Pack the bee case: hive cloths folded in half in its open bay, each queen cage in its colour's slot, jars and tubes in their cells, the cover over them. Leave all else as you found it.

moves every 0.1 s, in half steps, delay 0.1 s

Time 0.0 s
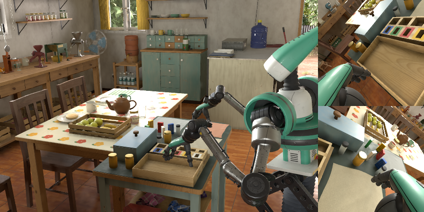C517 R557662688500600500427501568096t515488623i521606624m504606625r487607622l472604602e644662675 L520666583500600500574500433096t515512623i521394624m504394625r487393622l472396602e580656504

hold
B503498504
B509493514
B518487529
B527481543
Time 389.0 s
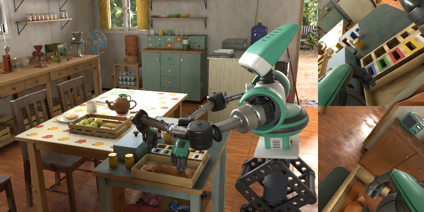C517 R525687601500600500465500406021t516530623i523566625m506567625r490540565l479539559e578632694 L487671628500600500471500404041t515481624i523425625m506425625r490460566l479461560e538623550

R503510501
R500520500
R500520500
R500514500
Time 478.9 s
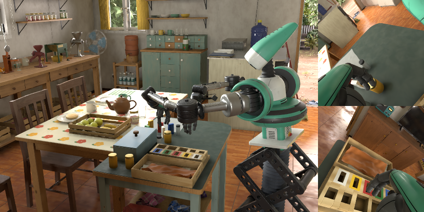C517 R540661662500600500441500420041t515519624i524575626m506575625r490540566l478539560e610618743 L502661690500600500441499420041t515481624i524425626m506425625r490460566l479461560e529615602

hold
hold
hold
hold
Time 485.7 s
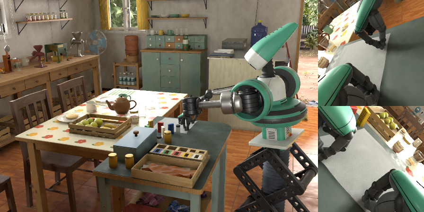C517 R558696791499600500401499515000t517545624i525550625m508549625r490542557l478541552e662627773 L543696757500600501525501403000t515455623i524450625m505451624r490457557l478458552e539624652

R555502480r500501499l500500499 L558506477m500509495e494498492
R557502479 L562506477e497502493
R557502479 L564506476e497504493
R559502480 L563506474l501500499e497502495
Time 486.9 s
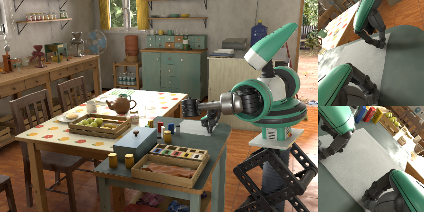C517 R593696777499600500401499515000t517545624i525550625m508549625r490543556l478541551e697620769 L580696743500600501525501403000t516455623i524450625m507451624r490457556l478458551e539626650

R561504479 L565504473e511508513
R557504479 L559504476e511512513
R538502486 L540504483e509508509
hold
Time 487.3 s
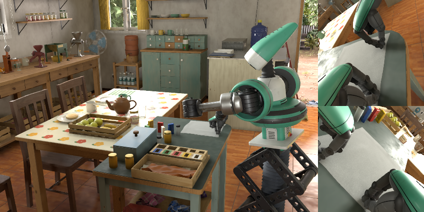C517 R604696773499600500401499515000t517545623i525550625m508549625r490543556l478541551e706615766 L590696739500600501525501403000t516455623i524450625m507451624r490457556l478458551e540628652

hold
hold
R499486503 L501488497
R499470503 L499472498
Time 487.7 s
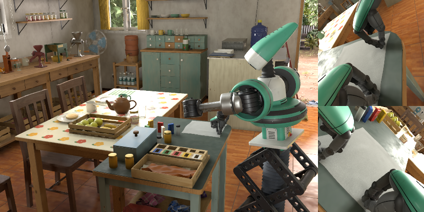C517 R604695773500600500401500515000t517545624i525550625m508549625r490543556l478541551e706615765 L591695738500600500525500403000t516455623i524450625m507451624r490457556l478458551e540628652

R497458504 L495460503i496510496
R498462501500496500500 L491460504500502500500
R496464497500484500500t500513494i497493497m498494496r500499502l501500501 L486466507500508500500t501488495i498506498m498505497r500501502l500501501
R496470497500474500500t499504498i498498499m498498498r500496504l501499503 L478468510500512500500t500498499i500501499m499500499r500503504l501502506
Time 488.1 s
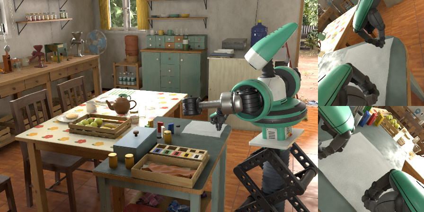C517 R604688773500600500401500510000t517545624i525550625m508549625r490543557l478541551e708613765 L589687739500600500522500403000t516455623i523449625m507451624r490457556l478458551e539624651

R496472495500468500500t498491501i499507500m499508500r500498508l501498507 L470470517500516500500t499510501i501493500m499490501r500502506l500501506e488470490
R495472494500466500500t499495501i499503500m500504500r500499507l500499504 L464472522500518500500t500506501i500497500m500495501l501502507
R493474490500464500500t499491501i500507501m500509501r500500505 L459474525500518500500t500510501i500492500m500491501r500500503l500501504
R492476488500462500500t500496500i499503500m500503500l500500502 L456476528499518498500t500504501i500497500m500497500r500500502
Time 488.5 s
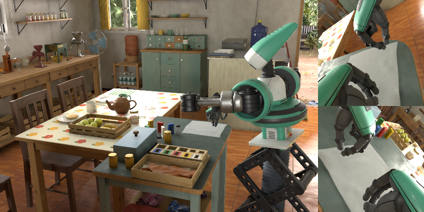C517 R603682772500600500401500487001t515539624i524555625m507555625r490540565l478540556e707613765 L582682744499600500511500401003t515462624i524444625m506444625r490460563l479461558e537619649

R492480488500462500500t500492500i499508500m499508500r500500502 L453480532499520498500t500508500i500492500m500492500r500500502l500500501
R492484488500462500500t500498500i499502500m500502500 L452486534502520499500t500503500i500497500m500498500r500500502
R492490488500464500500t500494500i500506500m500506500l500500501 L457492536502518499500t500507500i500493500m500493500r500500502e501490506
R491496486499462498500t500498500i500502500m500502500l500500501 L461496534502518499500t500502500i500498500m500498500
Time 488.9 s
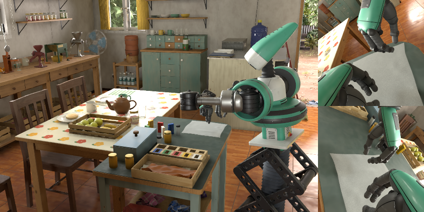C517 R601679770499600500408499461012t515533624i523560626m506560625r490540566l478540558e703614767 L572679750500600500497500400015t515468624i524438625m506438625r490460565l479461559e536616650

R491500486499462498500t500492500i500508500m500508500e473506513 L464498535500518500500t500507500i500493500m500493500r500500501
R491500486500462500500t500498500i500502500m500502500e469502513 L466500536500516500500t500502500i500498500m500498500
R490502485500464500500t500493500i500506500m500506500 L469502537500516500500t500508500i500493500m500493500
R489506483500464500500t500498500i500502500m500502500 L469506537500516500500t500502500i500498500m500498500
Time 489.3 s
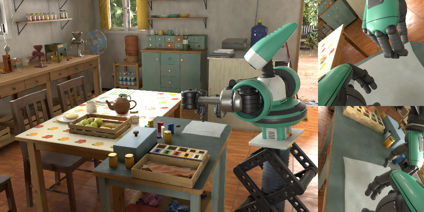C517 R599679767500600500422500438023t515528624i523566626m506566625r490540567l478540559e697616770 L565679758500600499485499401026t515473624i524433625m506432625r490460566l479461559e539617654

R488504484500464500500t500493500i500507500m500507500 L469504537503516501500t500507500i500493500m500493500
R488504484500466500500t500498500i500502500m500502500 L469504537503516501500t500502500i500498500m500498500
R489506483500466500500t500493500i500506500m500506500 L471506536500514500500t500507500i500493500m500493500
R489508483500468500500t500498500i500502500m500502500 L472506538500514500500t500502500i500498500m500499500
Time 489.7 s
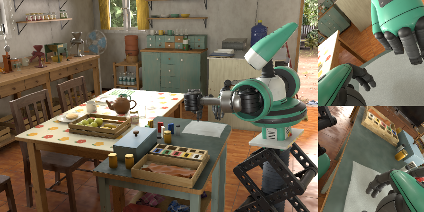C517 R597680763500600500440500420033t515523624i523571626m507571625r490540567l478540559e690618772 L559680766500600499475499403037t515479624i524427625m506427625r490460566l479461559e544621660

R489510483500468500500t500493500i500507500m500507500 L474508537503514501500t500507500i500493500m500494500
R489514481500470500500t500498500i500502500m500502500 L474512537503512501500t500502500i500499500m500499500
R488524479502472499500t500493500i500506500m500506500 L473524535500508500500t500507500i500494500m500493500
R488530479502474499500t500491500i500508500m500508500 L476530534500506500500t500508500i500493500m500493500
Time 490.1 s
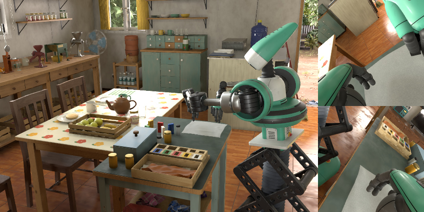C517 R594683759500600500458500409044t515517624i523576626m507576625r490540567l478540559e682621773 L553683773501600500467500406047t515484624i524422625m506422625r490460566l479461559e553624669

R492522488500484500500 L487524520501504502500
hold
L497500499
hold
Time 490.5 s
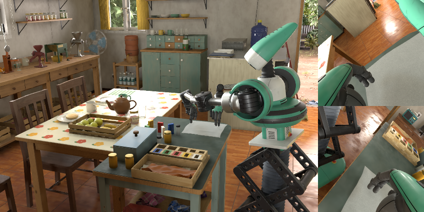C517 R593686758500600500465500406059t515509624i524584626m507584625r490540567l478540559e679623774 L552686776500600500465500406060t515491624i524416625m506416625r490460566l479461559e559625674

hold
hold
R499516498 L497516499
R501530497 L495530498
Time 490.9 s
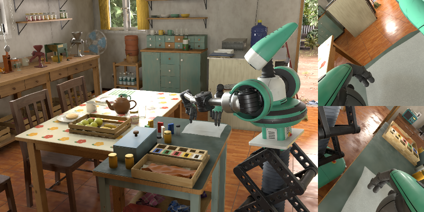C517 R593687758500600500465500406060t515509624i524584626m507584625r490540567l478540559e679623773 L551687776500600500465500406061t515491624i524415625m506416625r490460566l479461559e559626674

R501536497 L493536499
R499532498 L494530501
R499528498 L496526500
R501522497 L497522499
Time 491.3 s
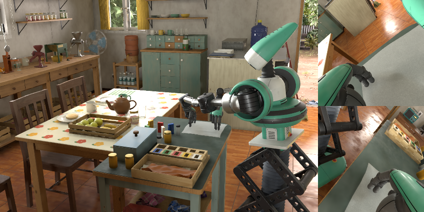C517 R593694757500600500465500406060t515509624i524584626m507584625r490540567l478540559e678626773 L550694775500600499465499406061t515491624i524415625m506416625r490460566l479461559e564628676

R502516499 L497516499
R500512500e496498502 L500512500
L499506498500500500500e510500506
R500504500 Le505500502
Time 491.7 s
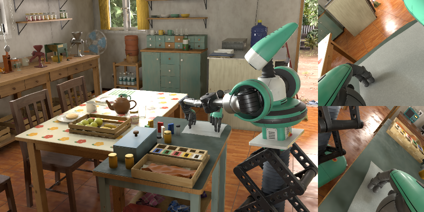C517 R593696757499600500465500406060t515509624i524584626m507584625r490540567l478540559e678626773 L550696775500600500465500406060t514491624i524416625m506416625r490460566l479461559e568628678

Ri500501500m500501500
Lt501500500
Rt500504500i500498500m500498500 Lt501496500i500503500m500502500
Rt500506500i500495500m500495500 Lt501494500i500505500m500505500
hold
Rm500495500 Li500505500
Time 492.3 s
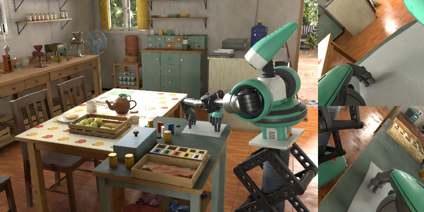C517 R593696757499600500465499406056t515511624i524583625m507581625r490540567l478540559e678625773 L550696775500600500465500406057t515490624i524418625m506417625r490460566l479461559e568628678

Rt500505500i500495500m500495500 Lt500495500i500505500m500505500
Rm500495500 Lt500495500i500505500
Rt500505500i500499500m500495500 Lt500495500i500505500m500505500
Rm500495500 Lt500495500i500505500m500505500
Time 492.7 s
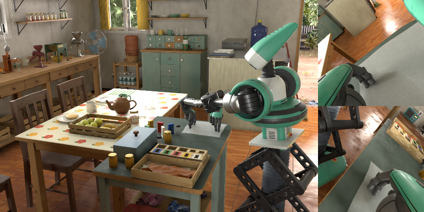C517 R593696757499600500465500406051t515513624i524582626m507575625r490540567l478540559e678625773 L550696775500600500465500406052t515488624i524421626m506420625r490460566l479461559e568628678

Rm500495500 Li500506500m500505500
Rt500505500i500499500m500495500 Lt500495500m500505500
Rt501500500i500499500m500495500 Lt500495500i499506500m500505500
Rm500495500 Li499506500m500505500
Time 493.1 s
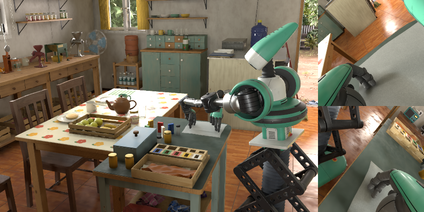C517 R593696757499600500465500406048t515513625i524583625m507569625r490540567l478540559e678625773 L550696776500600500465500406046t515485624i524425626m506423625r490460566l479461559e568628678

Ri500499500m500495500 Lt500495500i500507500m500505500
Rm500495500 Lt500495500i500503499m500505500
Rm500495500 Lt500495500m500506500
Rm500495500 Lt500495500m500506500
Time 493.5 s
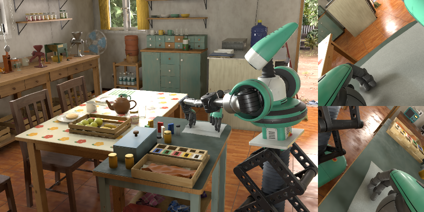C517 R593696757499600500465500406045t515513624i524583625m507563625r490540567l478540559e678625773 L550696776500600500465500406040t515482625i524428625m507426626r490460566l479461559e568628678

Rm500495500 Lt500495500m500501500
Rt500501500m500495500 Lt500495500m500501499
Rm500494500 Lt500494500
Rt500507500i500497500m500497499r500500499
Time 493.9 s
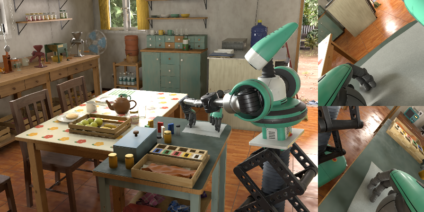C517 R593696757499600500465500406043t515513624i524582625m507560626r490540567l478540559e678625773 L550696775500600500465500406035t515477625i524428625m507426625r490460566l479461559e568628678

Rt501516498i499493500m499493497r500500497l501500498 Lt500494500
Rt502524496i499488499m499490495 Lt500494499
Rt502524494i499486498m499490495r500500497l501500497 Lt500493499
Rt501517496i499486498m499491497r500500497 Lt500493498i499502500m500503499
